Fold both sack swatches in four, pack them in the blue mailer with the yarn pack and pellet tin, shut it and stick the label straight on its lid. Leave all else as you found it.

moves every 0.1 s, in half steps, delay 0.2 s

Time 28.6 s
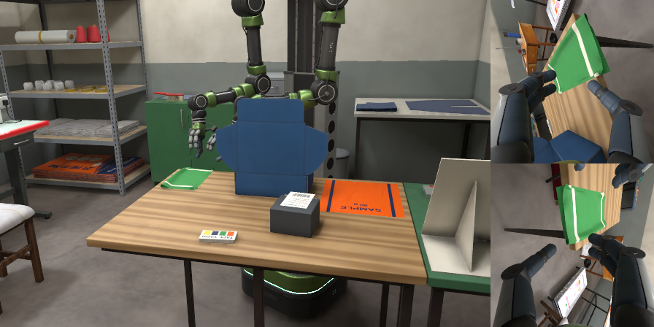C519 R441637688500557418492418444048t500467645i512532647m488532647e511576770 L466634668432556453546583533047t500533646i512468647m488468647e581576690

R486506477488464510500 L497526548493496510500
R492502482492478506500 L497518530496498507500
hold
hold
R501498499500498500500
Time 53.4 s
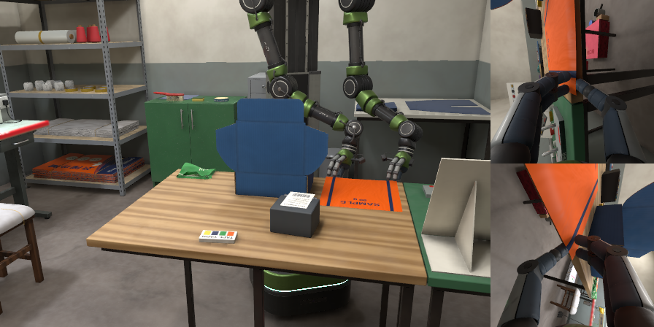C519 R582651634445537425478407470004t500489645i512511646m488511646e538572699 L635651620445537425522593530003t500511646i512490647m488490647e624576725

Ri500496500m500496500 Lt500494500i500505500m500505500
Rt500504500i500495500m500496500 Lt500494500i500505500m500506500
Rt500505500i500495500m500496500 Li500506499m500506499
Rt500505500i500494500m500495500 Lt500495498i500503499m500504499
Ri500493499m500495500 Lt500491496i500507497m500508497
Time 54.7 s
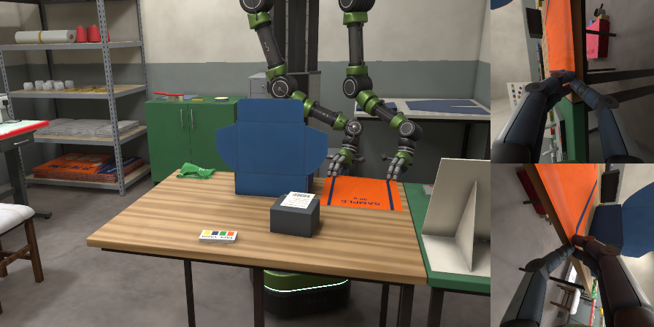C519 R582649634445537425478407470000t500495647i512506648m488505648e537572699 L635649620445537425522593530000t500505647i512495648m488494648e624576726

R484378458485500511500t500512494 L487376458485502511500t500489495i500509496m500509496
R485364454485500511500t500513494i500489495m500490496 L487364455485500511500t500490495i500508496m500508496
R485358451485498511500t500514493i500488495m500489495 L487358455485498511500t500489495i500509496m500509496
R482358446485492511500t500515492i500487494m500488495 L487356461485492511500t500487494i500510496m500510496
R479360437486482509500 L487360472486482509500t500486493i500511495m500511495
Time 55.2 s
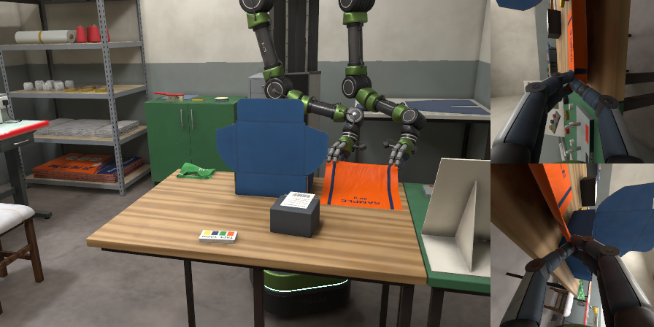C519 R580631627443529423483404477000t500496646i512506648m488505647e533573700 L634631614443529423517596523000t500504647i512496647m488495648e623576726

R475366429486470509500 L487366485488470508500t500485492i500512494
R475370420488460508500 L484370497489462506500m500512494
R475374418489454506500 L482372505490456505500t500485492i500512494
R478378415490452505500 L479380511489452503500
R479388416492450503500 L475390515490448502500
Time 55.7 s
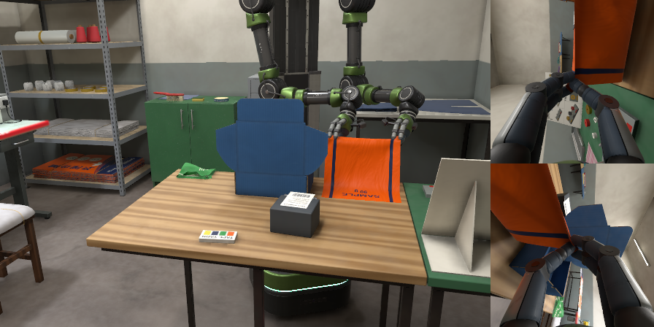C519 R576603613455519413491402483000t500496646i512505648m488504647e524575703 L632603608455519413508598517000t500504646i512496647m488496647e619576734

R482406422492448503500 L473406521492446503500
R485422427490446502500m500489494 L467420527493446502500
R488436435492446500500 L462436533493446502500
R490446440492446500500 L459446536493448502500t500486493i500511495m500510495
R493456445494446500500t500511495i500491496m500492496 L454456539493446502500t500485492i500512494m500511495
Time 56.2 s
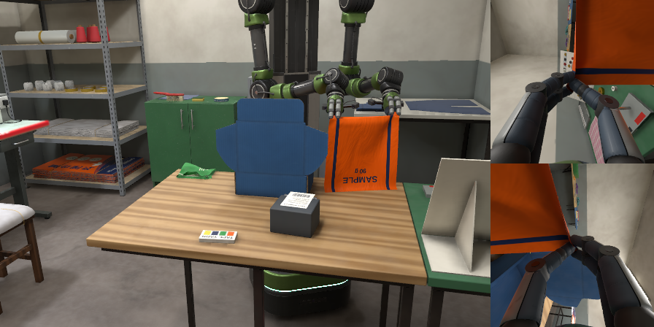C519 R574585598483514402497401486000t500496646i512505647m488504647e518576705 L628585610483515402503599514000t500504646i512496647m488496647e617576745

R495466449494446500500t500510496m500493497 L451464539494446500500t500489495i500509496m500508497
R498476452494446500500t500508496i500493497m500494497 L447476541494446500500t500492496i500507497m500506497
R498486458496446499500 L443484542494446500500
R501492463496446499500t500508496 L438490544496446499500
R503494467496446499500 L434494543496446499500m500506498
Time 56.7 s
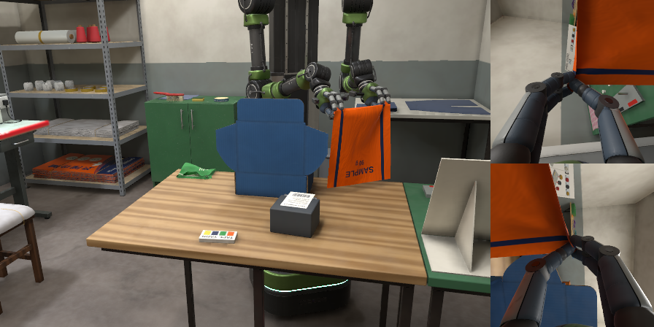C519 R574577587519511402502401489000t500496646i512505647m488504647e514576706 L620577617518512402498599512000t500504646i512496647m488496647e623574752

R506498470496446499500 L431496540496444499500
R507500471497446500500 L430500539496444499500
R510500474497446500500 L428500535496446499500t500491496
R512500478497448500500 L426500530496446499500t500492496
R513498482497452497500 L430500526499450499500
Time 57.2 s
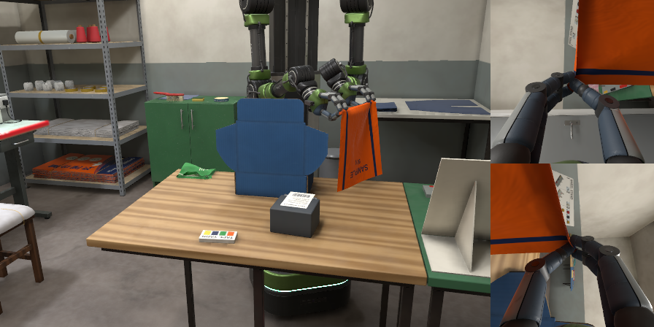C519 R575576580555509417505400493000t500496646i512505647m488505647e515576701 L607576625555509417495600508000t500504646i512496647m488496647e623576738

R514500488499456499500 L437500521499456499500
R511500491499464499500 L450500517499464499500
R510498495499472499500 L462498512499474499500
R507498498 L476498508500484500500
hold
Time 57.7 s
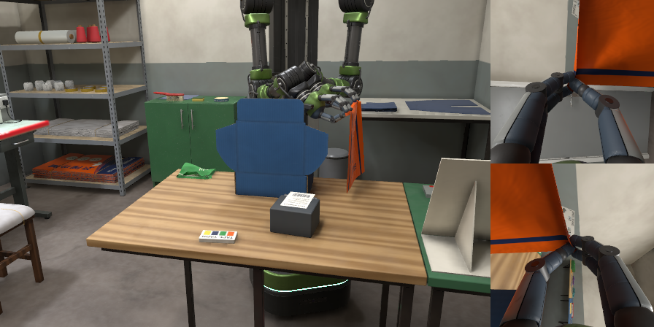C519 R578576577575507435505400495000t500496646i512505647m488505647e516575694 L596577630576507435495600505000t500504646i512496647m488496647e613576725

hold
hold
L500500503
hold
hold
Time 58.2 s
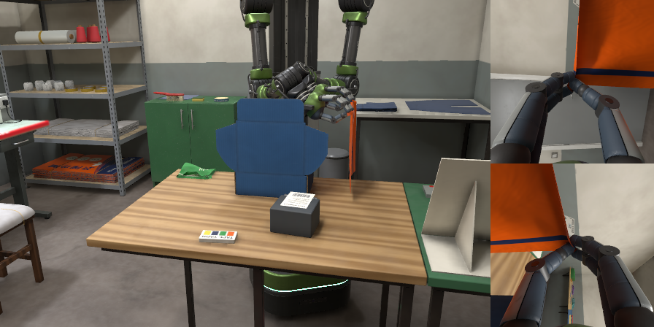C519 R579576577580507440505400496000t500496646i512505647m488505647e516574691 L593576630580507440495600505000t500504646i512496647m488496647e609575722

hold
R503498503
L503500503
hold
R503500503
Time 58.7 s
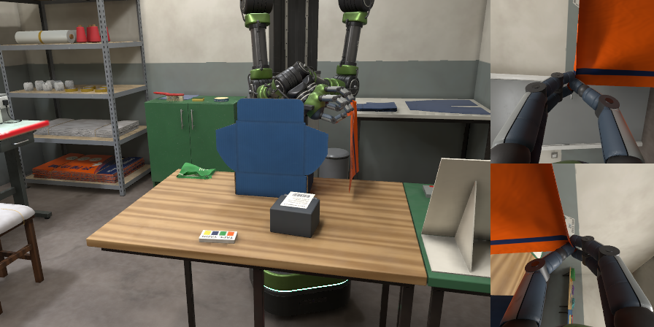C519 R579576576580507440505400496000t500496646i512505647m488505647e516574691 L593577630580507440495600505000t500504646i512496647m488496647e609575722

hold
L502498504
hold
hold
hold
hold
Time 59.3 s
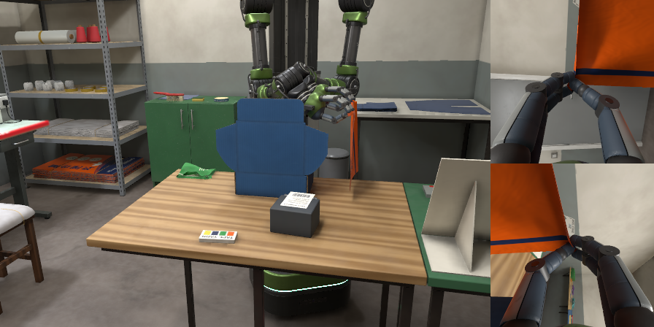C519 R579577577580507440505400496000t500496646i512505647m488505647e516574691 L593577631580507440494600505000t500504646i512496647m488496647e609575722

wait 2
R513512498 L513514498
R527528494 L527530494
R550548489 L550550489
R569560484 L570562485
R591564480500500503500 L591566480
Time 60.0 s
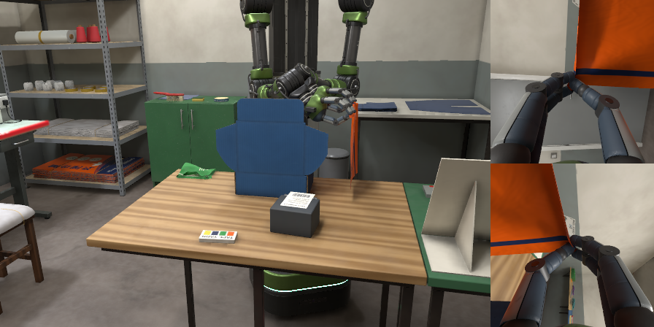C519 R581579576580507440505400496000t500496646i512505647m488505647e516574691 L595579630580507440495600504000t500504646i512496647m488496647e610575723

R605564477 L605564477500500503500t500490496i500508497m500507497
R615560475502500504500 L615560475t500489495i500509496m500508496
R619558473t500510496i500492497m500493497 L619558473502500504500t500488494i500510495m500509496
R619558473503500503500t500511495i500491496m500492496 L619558473t500487494i500511495m500510496
R616562473504500504500t500512494i500490496m500491496 L616562473504500504500t500486492i500512494m500511495
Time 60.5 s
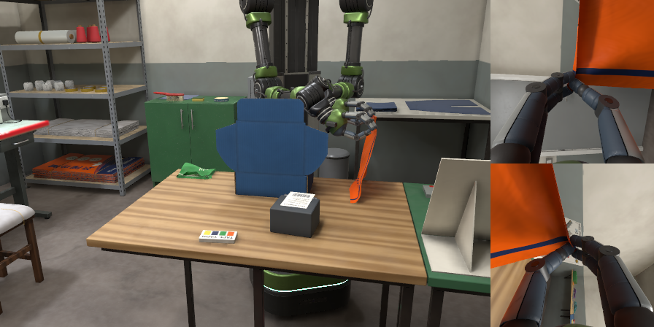C519 R599591571580508441506400496000t500496646i512505647m488505647e522572685 L613591625580508441494600505000t500504646i512496648m488496647e617576728

R598576476505500507500t500513493i500489495m500490495 L599578477503500506500t500485492
R574594481506500508500t500514493i500488495m500489495 L578596482506500508500
R540610488509500514500t500515492i500488494 L543614488508500512500m500511495
R510618495514500518500 L511620494514500518500
R473608503520500526500 L473610503520502526500
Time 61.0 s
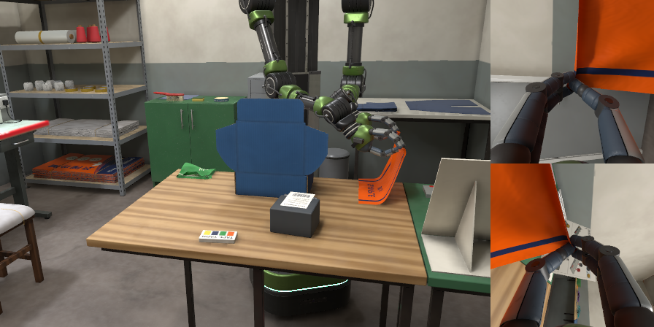C519 R619606566580512441510401493000t500496646i512505647m488504647e533566673 L633606620580512441490599507000t500503646i512496647m488496647e620576733

R445592507524500533500t500513493i500489495m500490495 L447592508526500534500
R427572512529500540500t500514493i500488495m500489495 L427574512529502540500
R421560512530500541500 L420560514530500541500
R423550514530500541500 L424552515530500541500
R430544512527500538500 L431544513527500538500
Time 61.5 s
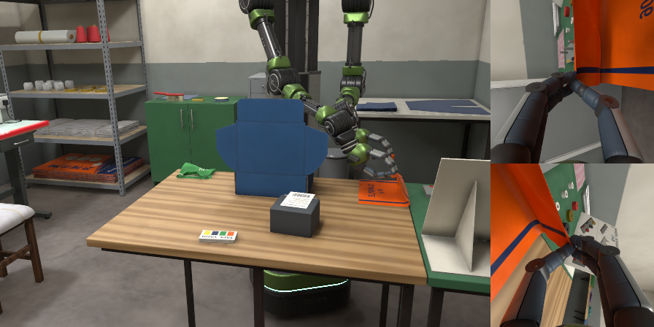C519 R611627567575538445530407478000t500496646i512505647m488505647e536562666 L625627621574538445470593522000t500503646i512496647m488496647e618576728

R444536511524500533500 L444534511524500533500
R457528509520500526500 L457526509518500525500t500488494i500511495m500510495
R473516506i500487494 L472516507512500516500t500491496i500508497m500507497
Rt500513494i500489495m500490495 Lt500493497i500507497m500506497
Rt500509496i500492497m500493497
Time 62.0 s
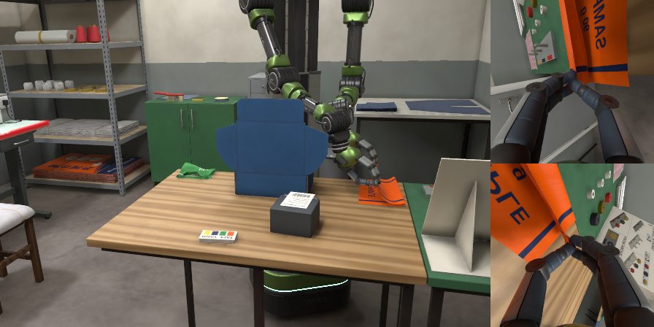C519 R601634568565559452547419465000t500497646i512505648m488505647e536560663 L615634623565559452453581535000t500503646i512496647m488496647e617576724

R497498503t500507497i500493497m500494497
hold
hold
R490510502503502506500 L493510502503502503500
R482522502506502508500 L485524502506502508500
R472538504508502512500 L478538504509502511500
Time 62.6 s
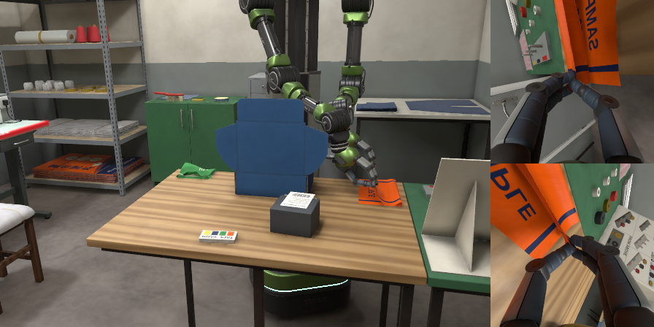C519 R600635569563562453549421463000t500496646i512505648m488505647e536560662 L613635623563562453450579537000t500503646i512496648m488496647e616576723

R468546506509502514500 L472546504511502515500
R471546506509502514500 L473546506509502514500
R475538507509500511500 L476540505508502512500i500507497
Rt500503498i500497498m500498498 Lt500497498i500503498m500502498
R492506506t500494499i500504499m500505499 L492508506t500506499i500495499m500495499
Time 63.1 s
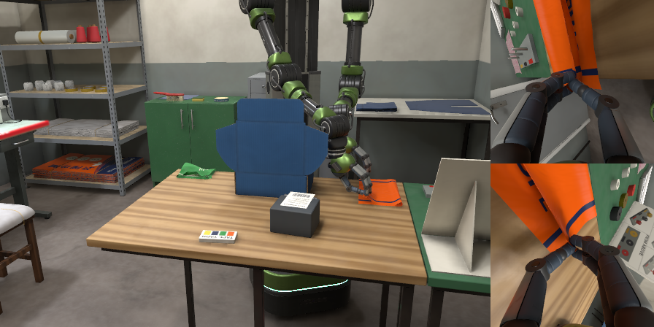C519 R594644569558569456555428458000t500496646i512505648m488505647e537556657 L609644623557569456445572542000t500503646i512496648m488495647e615575720

R496494504t500488500i500509499m500509500 L496496504t500512500i500490499m500490500
R496490504t500488500i500510499m500510500 L496492504t500513500i500489499m500490500
Rt500491500 L497492503
R497494503t500496500i500503500m500503500 L496494502t500504500i500496500
R490496505t500499500 L492496503m500499500
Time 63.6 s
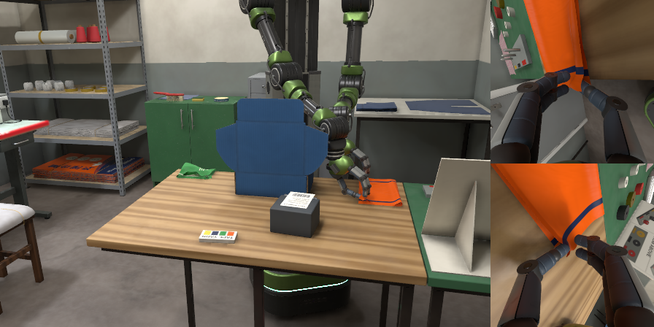C519 R593644570557570457556429457012t500485646i512514646m488514647e537556657 L607644624556571457444571543012t500516645i512486646m488486647e615575720

R483494506 L483496506
R475494510 L476494508
R471490511t500496500i500504500m500504500 L472490510t500504500i500496500m500495500
R475478510t500487500i500513500m500513500 L475474507t500513500i500487500m500487500
R482466511499502501500t500484500i500517500m500517500 L485458505500502500500t500516500i500484500m500484500
